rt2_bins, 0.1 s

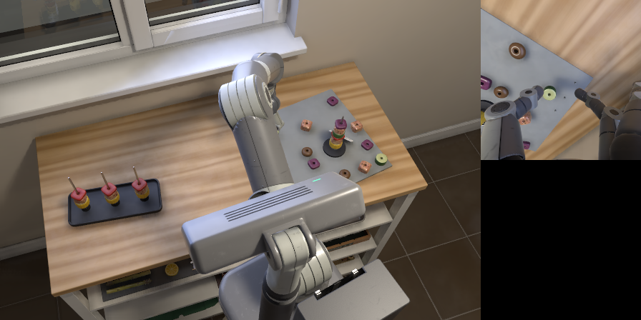R 616 -227 944, 4 2 -100, 90 44 4, 59, tips 0 -45 176, 30 125 157, 0 37 178, -30 125 157. Base. Camera -228 314 2266, 48 -26 -84, -48 -88 0

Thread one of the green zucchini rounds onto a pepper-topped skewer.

0 127 117 124 128 128 127 166 128 130 128 128 129 126 128 130 128 128 128 127 128 128 128
